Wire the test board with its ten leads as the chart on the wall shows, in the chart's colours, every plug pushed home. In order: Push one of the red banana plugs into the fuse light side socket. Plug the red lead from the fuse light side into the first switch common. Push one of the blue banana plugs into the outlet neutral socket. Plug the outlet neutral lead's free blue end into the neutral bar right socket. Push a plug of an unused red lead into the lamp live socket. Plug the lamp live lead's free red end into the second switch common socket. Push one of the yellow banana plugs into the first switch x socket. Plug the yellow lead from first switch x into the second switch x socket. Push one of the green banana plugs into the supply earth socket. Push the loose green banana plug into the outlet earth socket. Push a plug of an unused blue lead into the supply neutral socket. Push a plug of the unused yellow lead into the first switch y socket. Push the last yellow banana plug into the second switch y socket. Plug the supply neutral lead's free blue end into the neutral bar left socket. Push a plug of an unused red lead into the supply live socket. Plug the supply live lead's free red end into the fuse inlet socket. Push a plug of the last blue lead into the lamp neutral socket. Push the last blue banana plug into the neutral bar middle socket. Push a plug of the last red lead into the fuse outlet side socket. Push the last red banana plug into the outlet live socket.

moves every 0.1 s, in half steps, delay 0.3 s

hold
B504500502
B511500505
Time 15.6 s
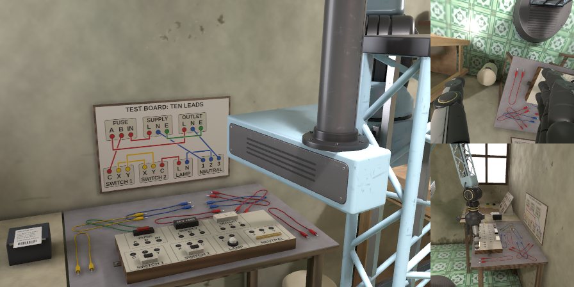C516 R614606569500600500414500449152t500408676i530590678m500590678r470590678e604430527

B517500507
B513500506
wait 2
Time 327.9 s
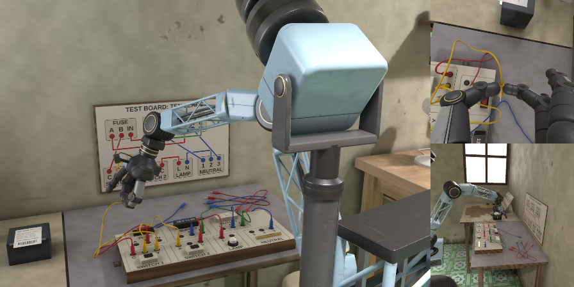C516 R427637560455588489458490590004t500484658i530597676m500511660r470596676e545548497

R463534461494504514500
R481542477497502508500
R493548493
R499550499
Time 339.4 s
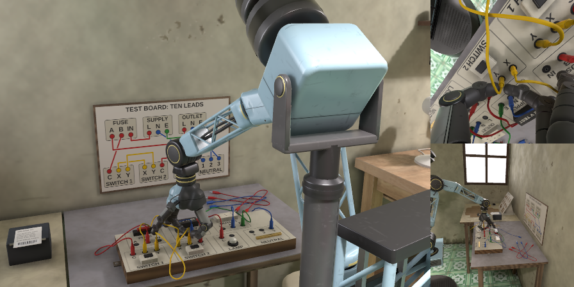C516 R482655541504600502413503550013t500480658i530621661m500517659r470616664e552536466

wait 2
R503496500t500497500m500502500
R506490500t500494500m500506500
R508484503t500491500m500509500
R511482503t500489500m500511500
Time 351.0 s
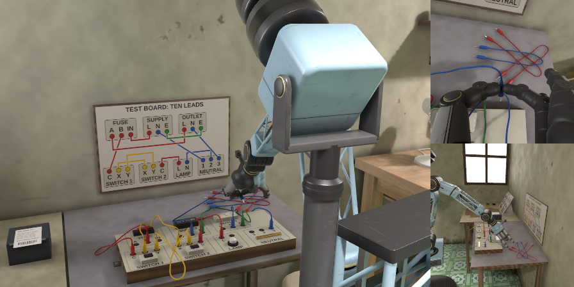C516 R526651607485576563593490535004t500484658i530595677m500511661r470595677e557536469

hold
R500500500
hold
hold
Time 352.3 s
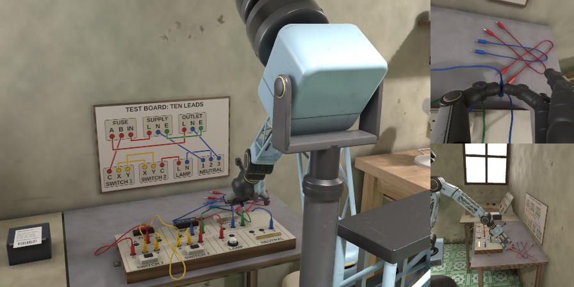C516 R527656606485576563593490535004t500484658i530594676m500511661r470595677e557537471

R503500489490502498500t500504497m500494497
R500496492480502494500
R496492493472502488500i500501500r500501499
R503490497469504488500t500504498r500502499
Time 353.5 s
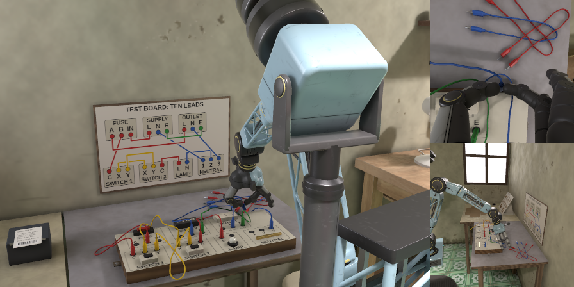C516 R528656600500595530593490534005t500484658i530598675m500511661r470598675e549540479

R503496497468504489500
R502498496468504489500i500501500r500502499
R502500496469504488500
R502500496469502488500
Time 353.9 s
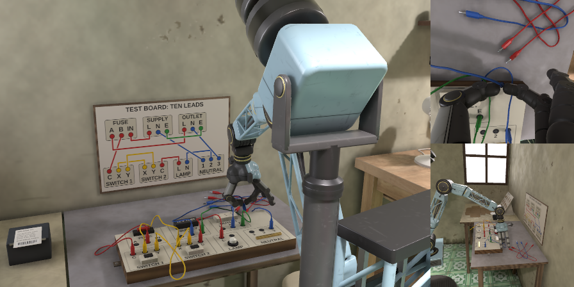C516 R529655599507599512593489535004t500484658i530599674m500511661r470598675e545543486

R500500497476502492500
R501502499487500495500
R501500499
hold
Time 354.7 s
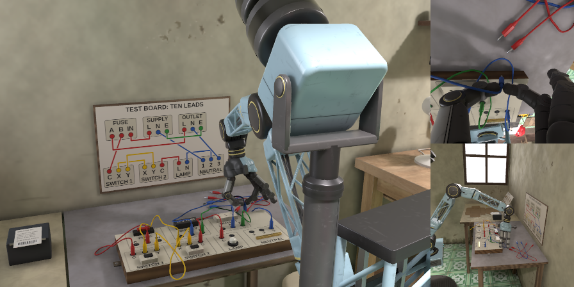C516 R529654597516598486593490535005t500484658i530600674m500511661r470600674e539551500

R500488503t500515491i500498501m500477484r500497501
R498474504i500496502m500476484r500495502
R500460506i500496502r500495502
R498440504i500496502r500497502
R500428497t500515490i500496501r500497502
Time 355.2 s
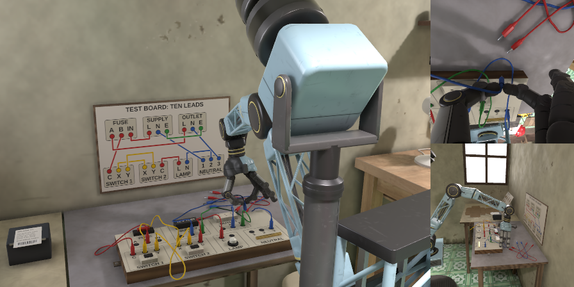C516 R529653597516598486593490535004t500484658i530602673m500511661r470601673e539551499

R502428479500500503500
R504438460501500504500
R507458438503500506500
R508476421501500507500
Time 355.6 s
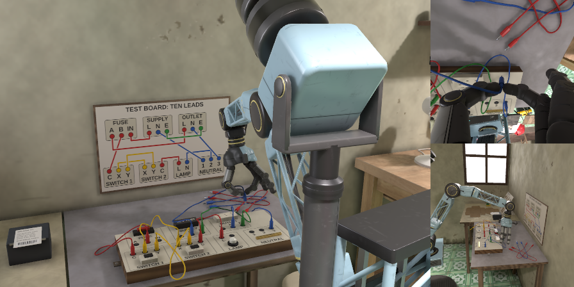C516 R529640598516598486593490535004t500484658i530595676m500511661r470596676e541548496

R509490411503500509500
R511496410504500510500
R512500408504500510500
R511504410503500509500
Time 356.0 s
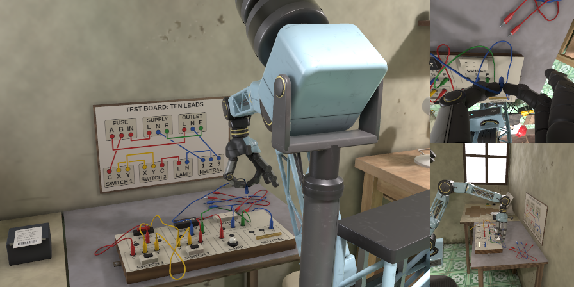C516 R530633587513598488593492535004t500484658i530595676m500511661r470595676e546543485

R508514421501500507500
R507524432500500506500
R507534455
R503540475500500503500
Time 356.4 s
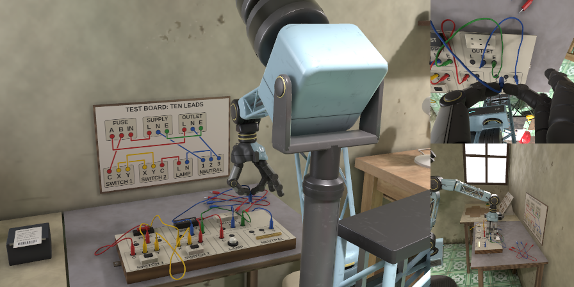C516 R532634567506599491594498535004t500484658i530595676m500511661r470595676e558535464

R500544492
R500542497500500500500
R500536500
R500530500
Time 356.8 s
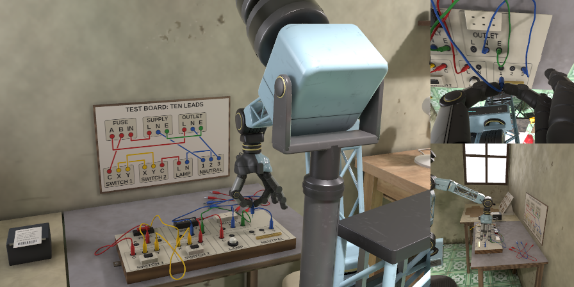C516 R533641559503600492594500535004t500484658i530595676m500511661r470595676e560534460

R501516499
hold
hold
R500504500506500503500
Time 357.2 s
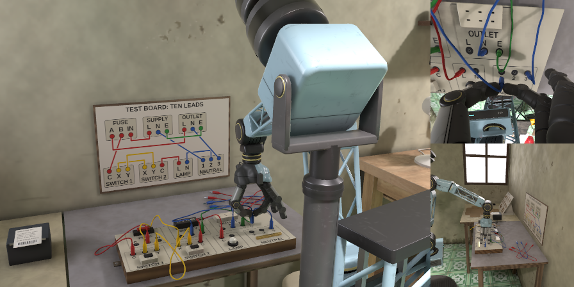C516 R533647558503600491594500535004t500484658i530595676m500511661r470595676e559535462

R500510500510500504500
R500512497511500503500
R500512500508500503500
R500512500
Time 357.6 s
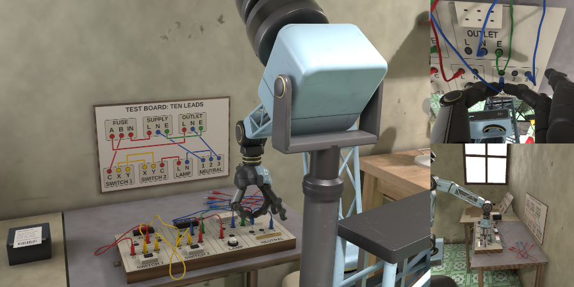C516 R533648559503600492594500535004t500484658i530595676m500511661r470595676e559535461

R500510500
R500510500
R500508500
R501506499
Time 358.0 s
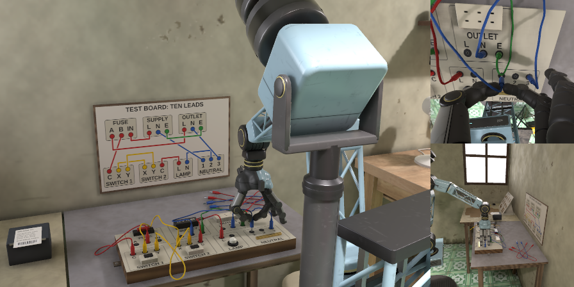C516 R533651558501600498594500535004t500484658i530595676m500511661r470595676e561534459

hold
hold
hold
R500506500
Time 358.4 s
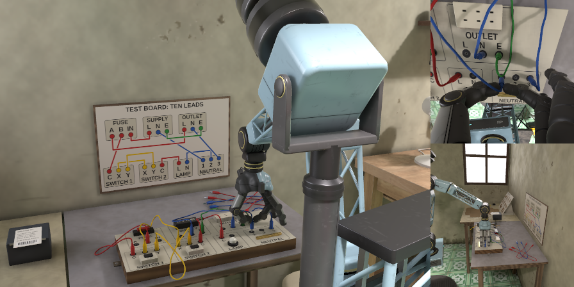C516 R533652558501600498594500535004t500484658i530595676m500511661r470595676e561534459

R500510500
R500512500
R500514500
R500514500
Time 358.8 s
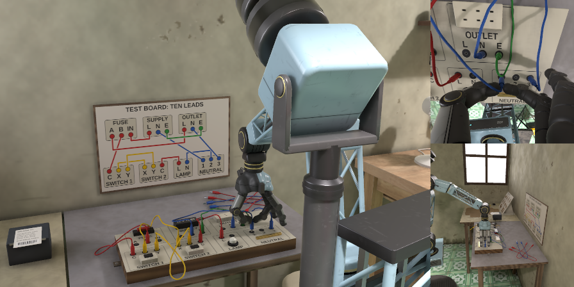C516 R533653558500600498594500535004t500484658i530595676m500512661r470595676e561534459

R500516500
R500518500
R501520499
hold
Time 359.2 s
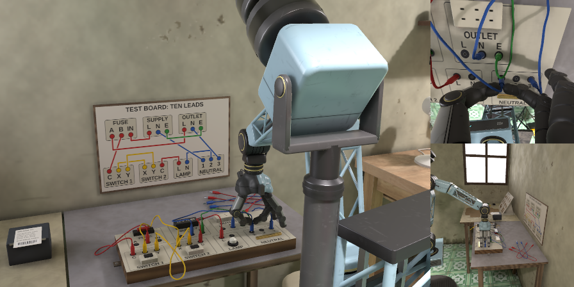C516 R533654559500600499594500535004t500484658i530595676m500512661r470595676e560534460

hold
hold
R500502500
R500498500t500512493m500481488
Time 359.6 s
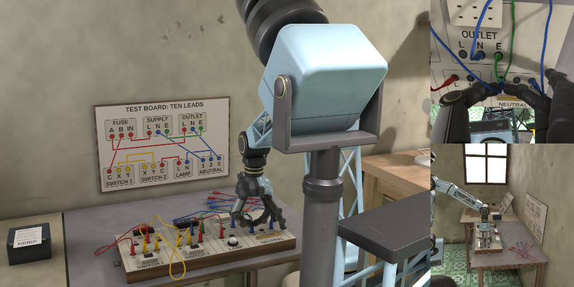C516 R533656558500600498594500535004t500484658i530595676m500511661r470595676e560534461

Rt500504498m500493497
Rt500499500m500500499
Rm500501500
Rt500499500
Rt500498500m500502500
Rt500496500i500502499m500504500r500502499
Rt500494500i500511495m500508500r500511494
Ri500516491m500508500r500517491
Ri500520488r500516490
Rt500499500i500518488r500516489
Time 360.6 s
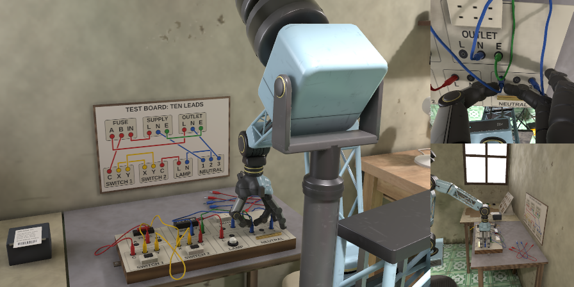C516 R533656558501600498594500535009t500481658i530595675m500513661r470595676e560534461

Ri500513491r500513490
Ri500506495r500510492
Ri500502498
Ri500502498
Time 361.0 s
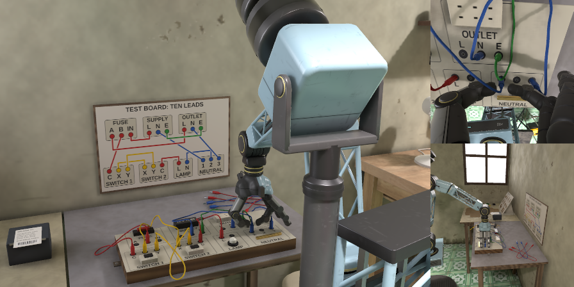C516 R533656558501600498594500535020t500477658i530618663m500521661r470614665e560534461

Ri500504496
Rr500501499
hold
R500496500t500497500i500503497m500503500
R500492497t500494500m500506500
R502484493t500490500m500509499
R504480490t500488501m500511499
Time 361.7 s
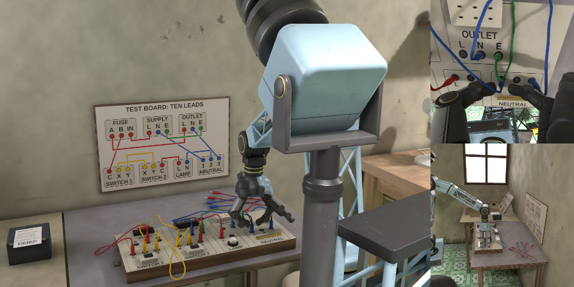C516 R533656558501600498594500535021t500477658i530622660m500521661r470624657e560534461

R505474487t500488505i500503497m500512505
R506470486t500490507m500511509
R506468483t500494506
R508466482i500503497
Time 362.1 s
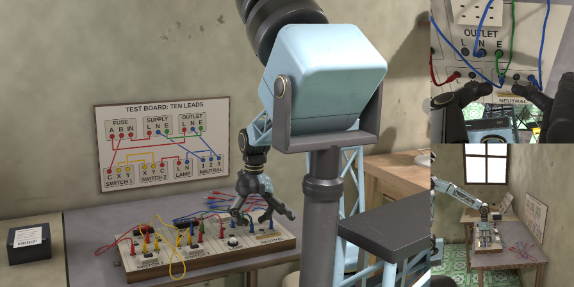C516 R533652557500600498594500535042t500466659i530621661m500532660r470625657e562534457

R506462486t500504496i500505495m500494492
R503454494499502499500t500510492m500490491
R498454521500506497500t500513493m500489494
R492462555500514497500t500509495m500490498
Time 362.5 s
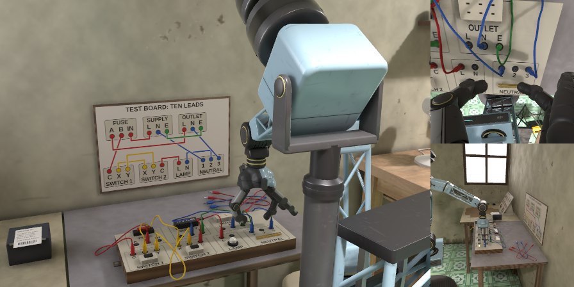C516 R535647554500600499594500535059t500458666i530619662m500541669r470625657e565533453

R488478586502522496500t500504498m500490500
R486490604502528496500m500495500
R484498611503530494500t500501501m500495500
R483502613503532494500t500504501
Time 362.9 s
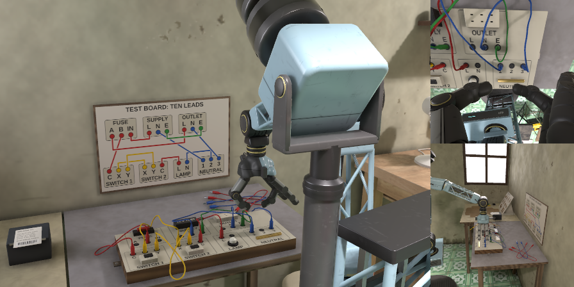C516 R534638558502600499595499530035t500470658i530619662m500528660r470625657e564533454

R483502613503534494500t500505501
R483502613503534494500t500505500
R483504613503534494500t500502499i500505496m500496498r500499501
R483506610503534494500t500500499i500505495m500501500r500501500
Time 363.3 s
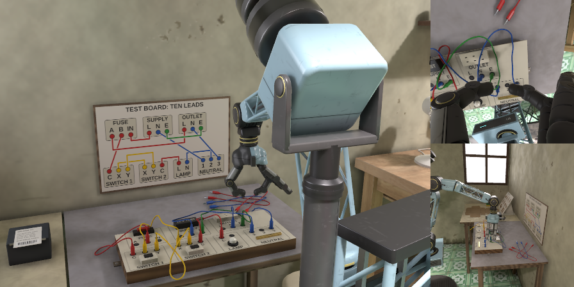C516 R531636582506600499600495507025t500473658i530619662m500521660r470625657e551539477

R485516606502530496500t500501500i500503497m500501500
R486536599502524496500i500505496
R488558586502520496500i500503497r500499501
R491572572502514496500t500501500
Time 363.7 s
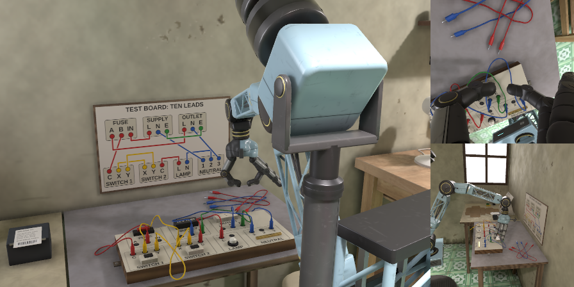C516 R529637601509600498599491486020t500476657i530621660m500519659r470625657e542546492

R493578551501510499500i500505496
R495578530i500505496
R498568510
R499556501i500503497
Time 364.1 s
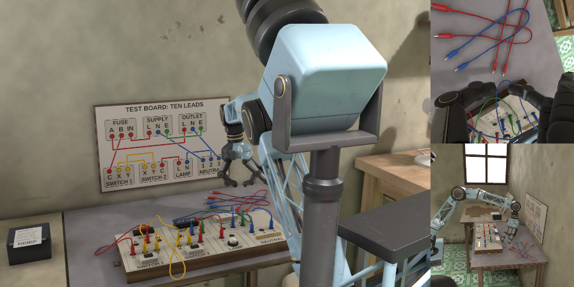C516 R526646619512599496595487472020t500477658i530620662m500520660r470624657e534558510

R500538500
Ri500501499
R500504500
hold
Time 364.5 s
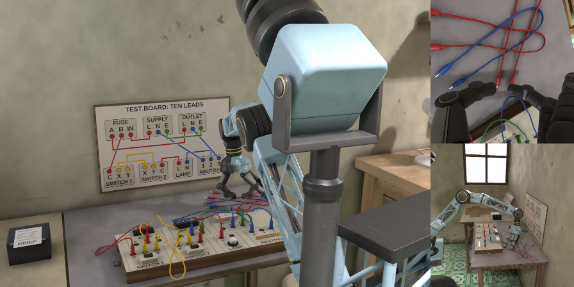C516 R526660623512599496595488470020t500477658i530624658m500520660r470624657e532563515

hold
R499514499
R499526499
R497536497
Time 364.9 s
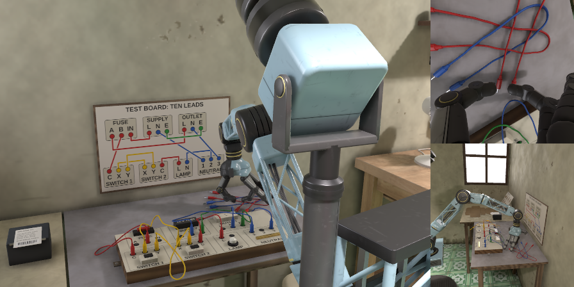C516 R526663623512599496595488470020t500477658i530625657m500520660r470624657e532563516

R499532499
R499524499
R500514500
R500506500
